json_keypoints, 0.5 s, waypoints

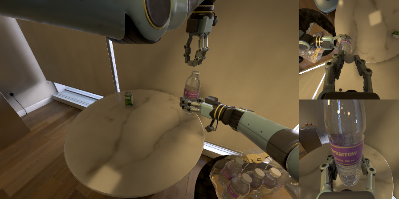R 656 84 1036, 47 86 -17, 88 -48 -1, 52. L 646 86 1216, 1 0 -100, 44 90 0, 30. Head 25 33. Camera 152 37 1351, 76 35 -55, 42 -91 0
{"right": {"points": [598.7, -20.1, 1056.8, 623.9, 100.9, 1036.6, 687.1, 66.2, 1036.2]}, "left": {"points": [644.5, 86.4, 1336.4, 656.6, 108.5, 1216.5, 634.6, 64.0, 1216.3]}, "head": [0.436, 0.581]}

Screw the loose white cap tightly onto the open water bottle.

{"right": {"points": [598.6, -19.8, 1058.0, 625.7, 100.2, 1037.5, 685.1, 67.6, 1037.3]}, "left": {"points": [641.5, 70.3, 1333.2, 649.3, 87.9, 1213.2, 632.1, 52.3, 1213.3]}, "head": [0.437, 0.582]}
